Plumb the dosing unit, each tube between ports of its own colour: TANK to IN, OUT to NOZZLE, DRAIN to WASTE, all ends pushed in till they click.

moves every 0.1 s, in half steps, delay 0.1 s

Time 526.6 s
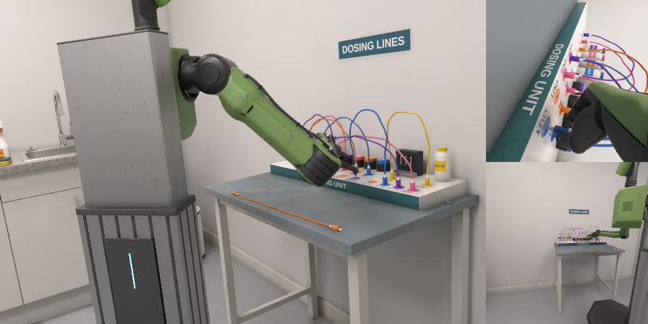C512 R589585602583553516482499598003t517534624i516558625m507545563r490543557e542556499

R501500503497512505500
R499500504496514507500
R498502503494514506500
R497502501495510504500
hold
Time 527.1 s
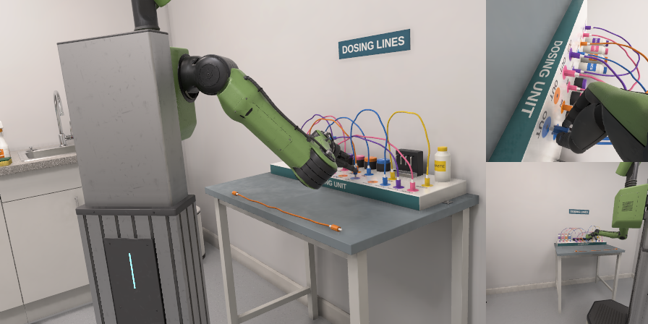C512 R589586602582557506491502600003t517534624i516558625m507545563r490543557e539559504

R500502500500500500500
R500504500
R500508500500498500500
R498508499
R498506499500498500500
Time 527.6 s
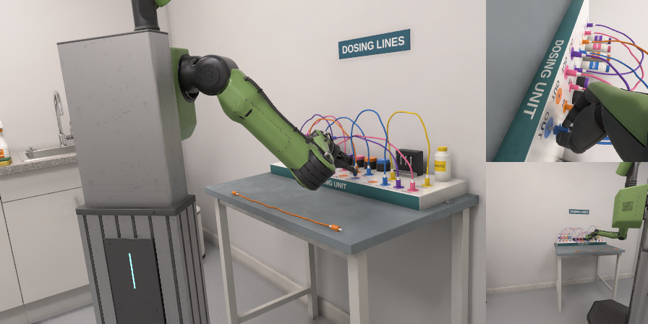C512 R589587602582557506491503600003t517534624i516559625m507545563r490543557e539560504

Ri501491497
Rt501509497i502489496
Rt501511497i502488496m500500499r500500499
Rt501513496i502487495
Rt502514496i503485495
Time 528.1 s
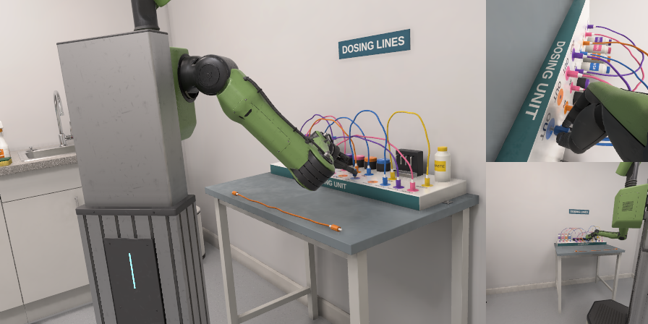C512 R589587602582557506491502600002t517534624i516558625m507545563r490543556e539560503

R503504499t502518494i503481493
R504506498t503526489i505473487
R504510498t503527488i506472486
R505514496t503528488i506471486
R505516496500498500500
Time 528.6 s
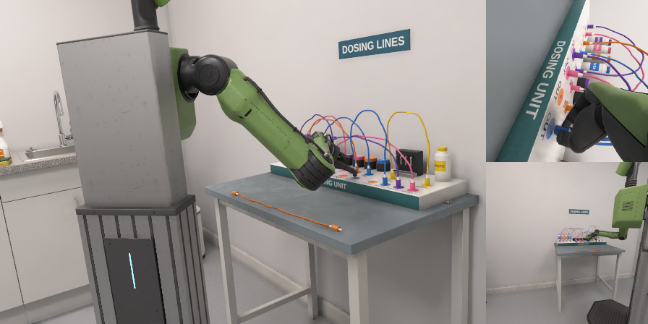C512 R589588602582557507490502599001t517535624i516558625m507545563r490543556e539560503

R505516496
hold
hold
hold
hold
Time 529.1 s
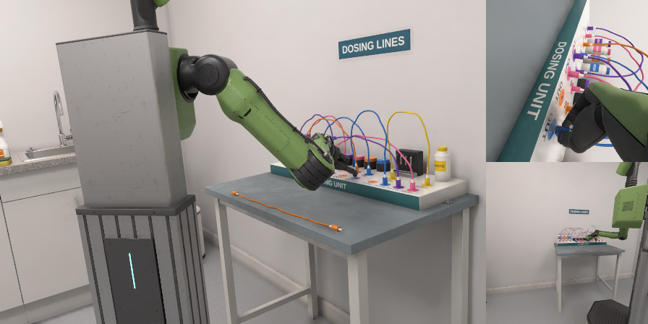C512 R589588602582556508489501599001t515536624i516558626m507545563r490543556e539559503

hold
R506514494t506526488i506470485
R506516494t506531485i507466481
Rt507532484i508465480
R506516494
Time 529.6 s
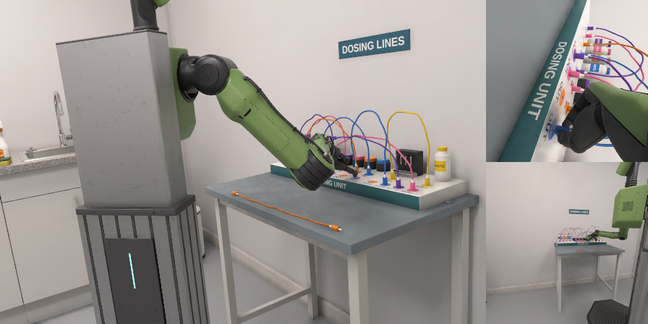C512 R589588602582556509489501599000t516536624i516558626m507545563r490543556e539559503

hold
hold
R502508497t505526489i506471486
R500502500t502510497i502488496
R500500500t500499500i500501500
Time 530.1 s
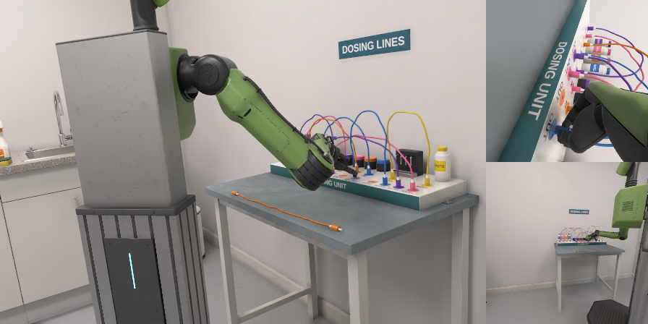C512 R588588602582557508489502599000t516536624i516558626m507545562r490543556e539560503

R500498500t500498500i500502500
R503492499500502500500i500502500
R503484499500504500500t500499500
R502478501502504501500
R502478501502504501500
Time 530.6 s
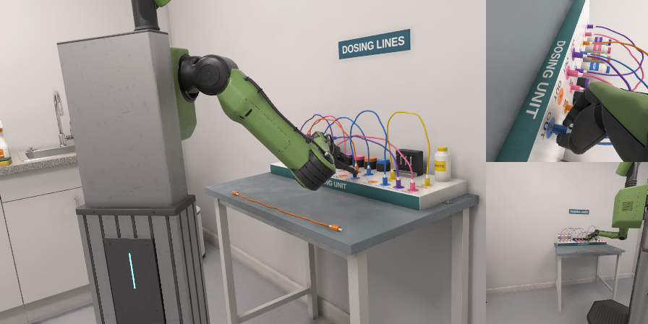C512 R589586602582557506491502600005t516533624i516561626m507545563r490543556e540559503

hold
Rt499500500m500499504r500498504
R500498500500500500500r500499505
Rt499499500m500499508r500499506
Rt499503501i500495500m499500509r500499507
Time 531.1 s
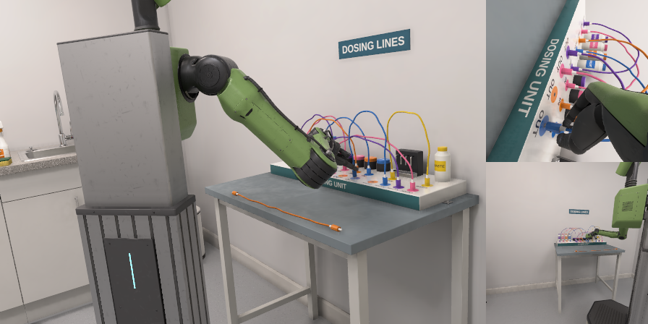C512 R589584602582557505493501600004t516533624i516561626m507543566r490542560e540558503

R497500501i500494500
Rt500504500i501493499
R497502501t500506499i501493499m500500501
Rt500506500
Rt500501500i500498500
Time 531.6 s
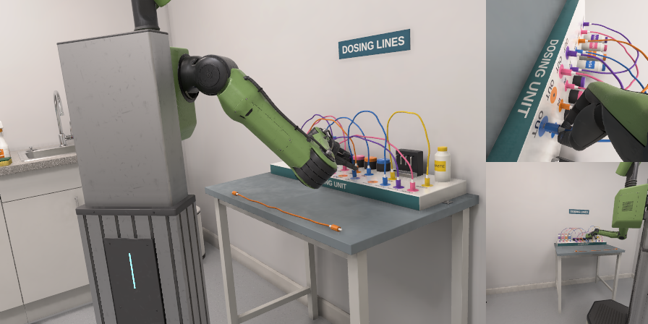C512 R589584602582557505493501600000t515537625i516555626m506543574r490541566e540558503

Rt502515495i503485494m500500499r500500499
R504502501t503528488i505472487m500500497r500500497
R507504500t505536482i507465480
R507510497t504534483m500500497r500500497
R506516494500498500500m500500497r500500497
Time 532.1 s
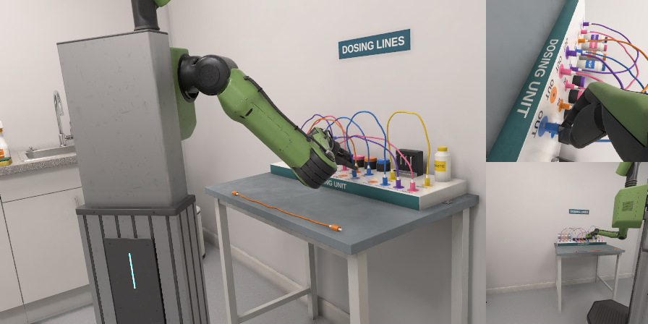C512 R589584602582557506493501600000t515540624i517553626m506543571r490541563e540558504

R505522492i507466481m500500497
R508526488499498502500m500500497r500501497
R509532487m500500497r500501497
R510536485496500502500
Rm500500497r500501497
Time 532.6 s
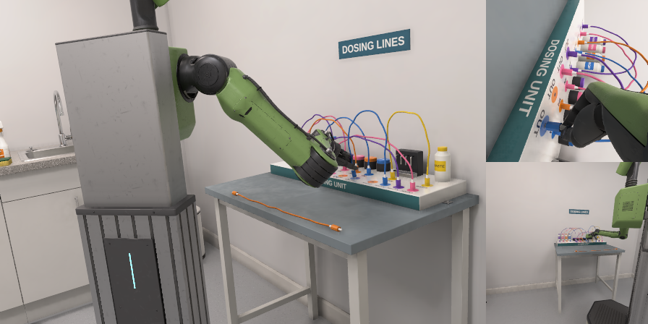C512 R589585602582556510489499599000t513543623i517552625m506544567r490542559e541557501

R510536488493502503500
hold
Rm500501498r500501499
hold
hold
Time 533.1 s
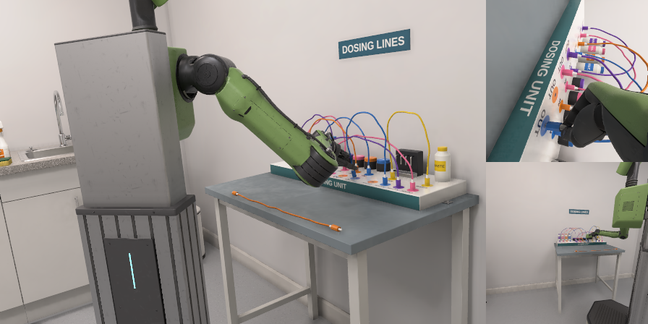C512 R589585601583555510488499599000t513544623i516552625m506544564r490543556e541557501

hold
hold
R516540487
R520542484
hold
R517542485
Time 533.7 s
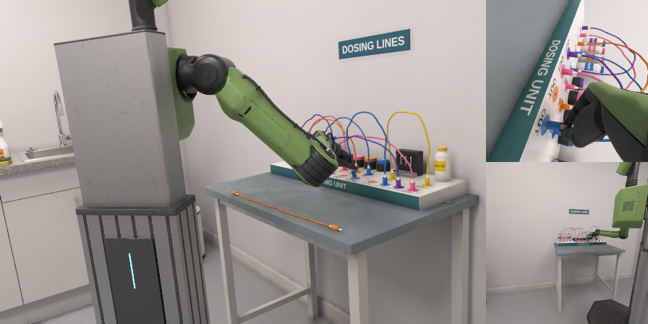C512 R590585601583555510488499599000t513544623i516552625m506545563r490543556e541557501

hold
hold
hold
hold
hold
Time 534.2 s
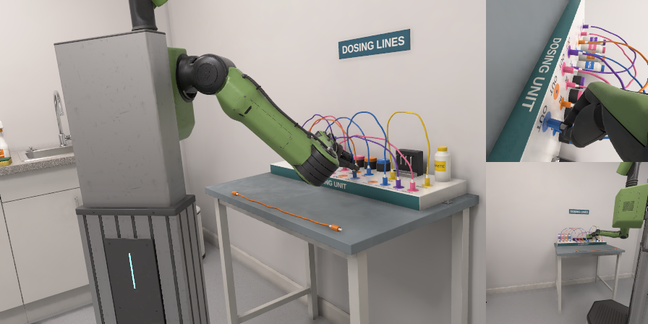C512 R591585600583555510489499599000t512545622i517552625m506545563r490543556e542556500

hold
hold
Rt508528485
R510540492
R512542496
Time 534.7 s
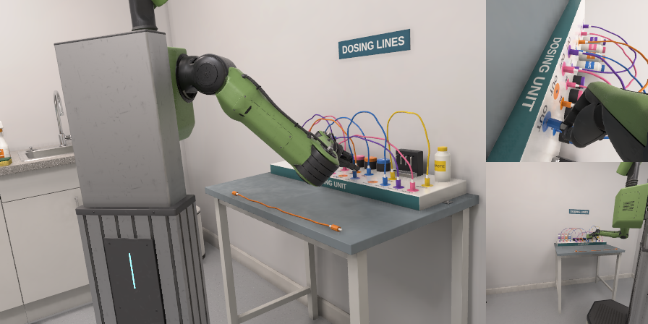C512 R591585600583555510489499599000t511545622i517552625m506545563r490543556e542556501

R513544499
R511542498494504506500
R509534494
Rt509526486
hold
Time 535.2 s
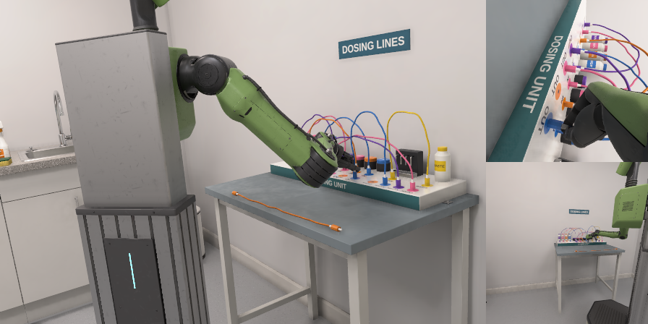C512 R592587602583556510489499599000t510546622i517552625m506545563r490543556e541558502

hold
R493514496t509525487i507468482
R481498500493504503500t507515493i504479489m500500502r500499503
R480496501t506497500i501498497m500499504r500499505
R481496500t505486503i499510500m500499509r500497509
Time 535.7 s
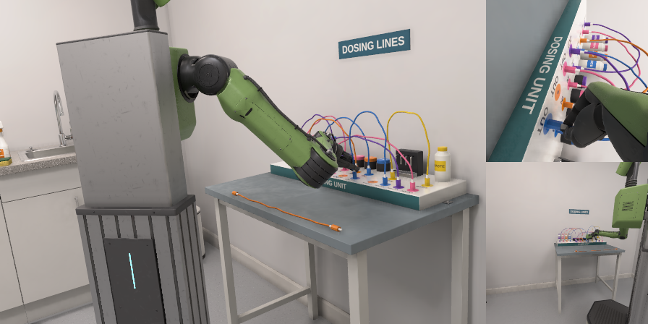C512 R591586602582557507491501600000t511545622i516552625m506545564r490543557e540558503

R473494497499500502500t504484502i498512500m500499506
R468494498t503485502i498511500m500500503r500499505
R468492498499498502500t500493501i499506500m500500502
R464492496498498503500t500499500i500501500m500500502
R454484489
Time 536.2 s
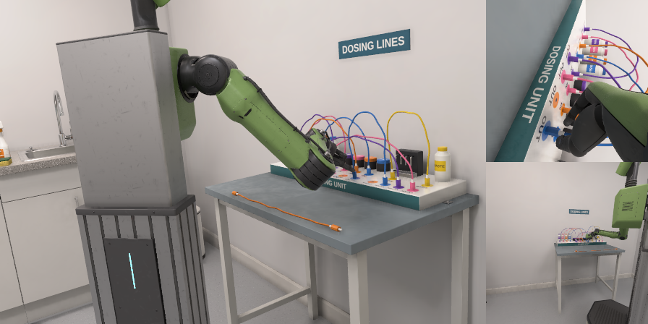C512 R584584601581558507490502600011t515528625i515565625m506544572r490541565e539559502

R443476491499498504500t500502500i500498500m500500502
R437480523501492503500
R434492560501488503500
R437500588502484504500
R438502598502484504500
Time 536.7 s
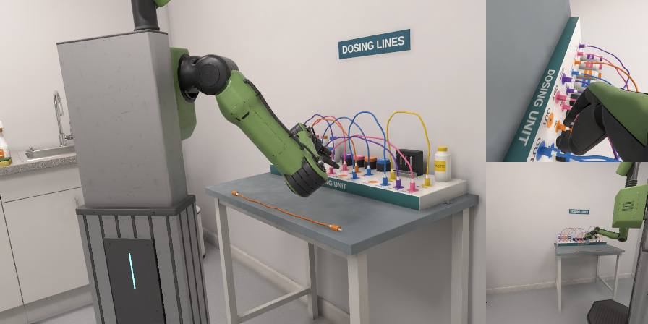C512 R569581608579560512484501599008t515530625i515564625m506543574r490541566e528568511

R438502598501482503500
R441502597501482503500
R459504595501486503500
R482508586502490501500
R512514558502498501500
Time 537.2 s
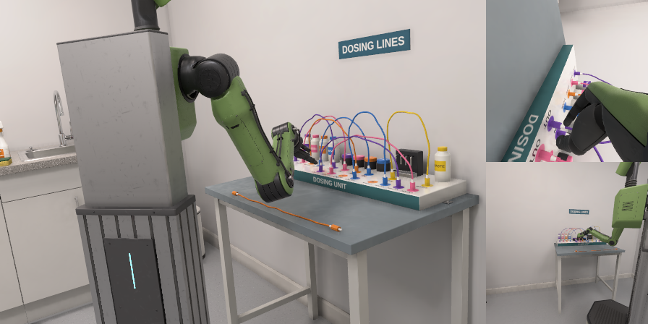C512 R556581633575562522471500596008t515530625i515564625m506543574r490541566e513573535

R530518527500504500500
R527512506500504500500
hold
R500502500
hold
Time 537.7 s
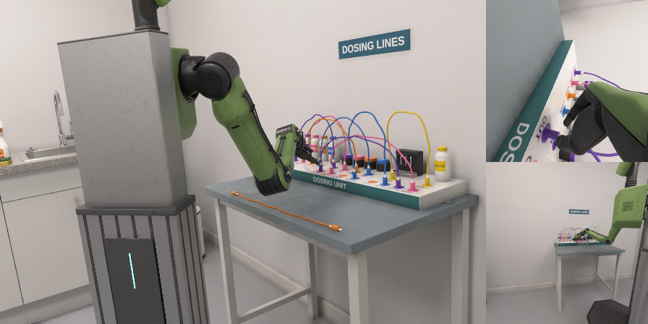C512 R561584638576562522472500596008t515530625i515564625m506543574r490541566e514572538

Rt500499500i500501500
hold
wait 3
R506500502
R513504506500502500500
R517504507
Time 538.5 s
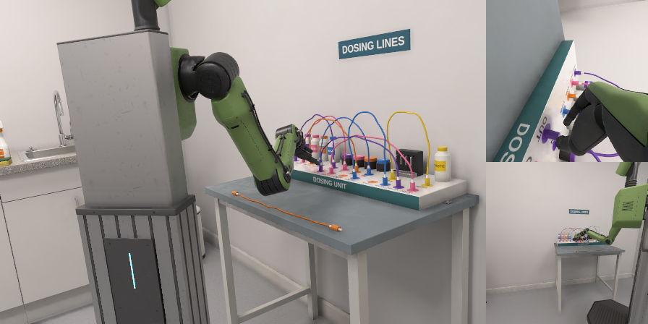C512 R562584638576562522472500596010t515529625i515564625m506543574r490541566e515572538

R517506507500502500500
R517506507500502500500
R516506505
R511502502
R504500501500500500500
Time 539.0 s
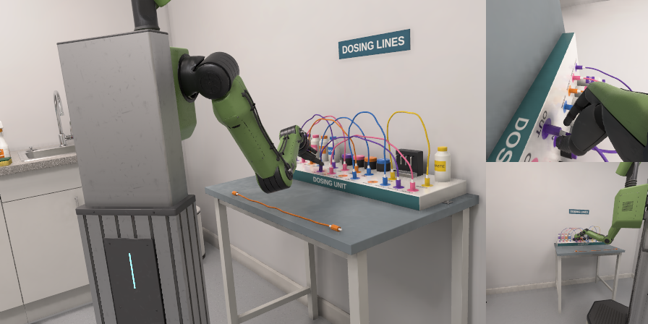C512 R566586640576562520474500597010t515529625i515564625m506543574r490541566e516570540

hold
hold
R503498499500500500500t500506500i500496500
R504498498
Rt500506500i500496500
Rt500505500i501496500
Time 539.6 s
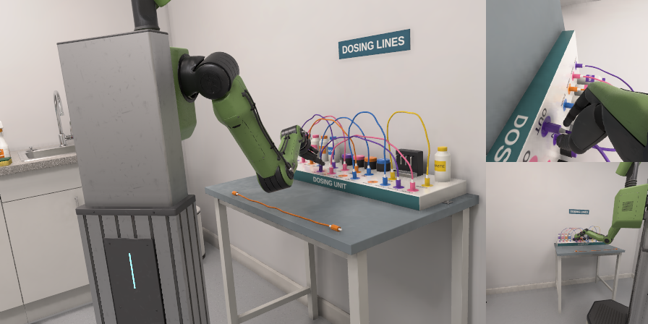C512 R567585640576561520475500597003t515534625i515561625m506543574r490541566e517570540

Rt500505500i501496500
Rt500505500i501496500
Rt500501499i500496500
Ri500496500
R499500502t500509497i500494498
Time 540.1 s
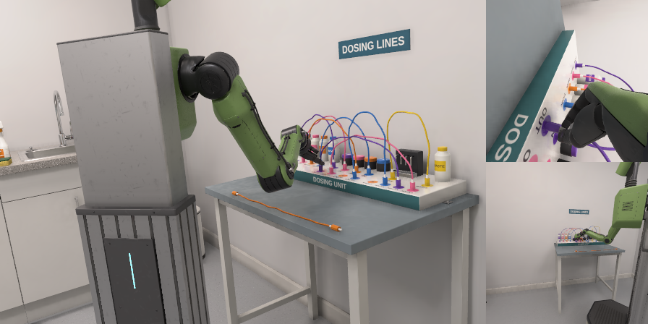C512 R567585640576561520475500597000t515538625i516557626m506543574r490541566e517570540

R499502502t502519494i503485494m500500497r500500498
R498508499t502523492i503483492r500500497
R499512497i503482492m500500497
R501518496t503523490i504478490m500500497r500500497
R502522497t504526488i505475488m500500497r500500497
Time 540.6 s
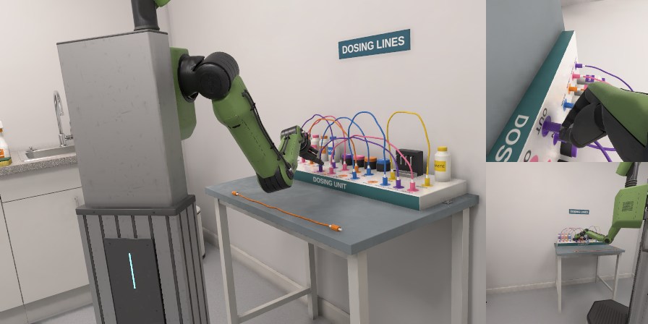C512 R566586640576561521474499597000t514541624i516557626m506544571r490541563e517570539

R503528495t505528486i506472485m500500497
R503532492t505531484i506469483m500500497r500501497
Rt506531484m500500497
Ri507468483m500500497r500501497
Rm500500497
